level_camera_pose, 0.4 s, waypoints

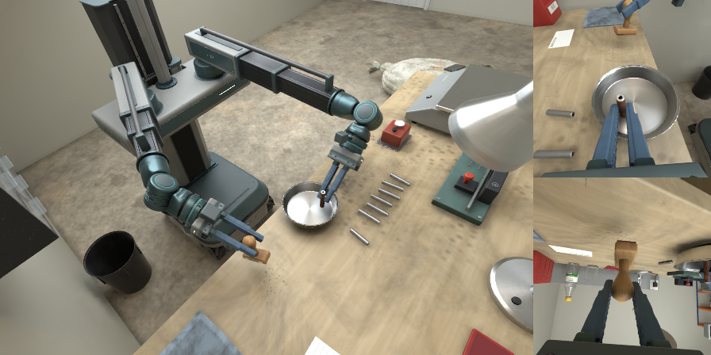R -82 576 326, 84 41 -36, 40 0 92, 29. L 97 629 492, -52 63 -58, -75 0 67, 11. Camera 1459, -7 74 67, 100 9 0
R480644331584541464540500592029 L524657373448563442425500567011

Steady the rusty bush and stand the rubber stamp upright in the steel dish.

R501640362594534505494500600000 L524658373449564443425499567000
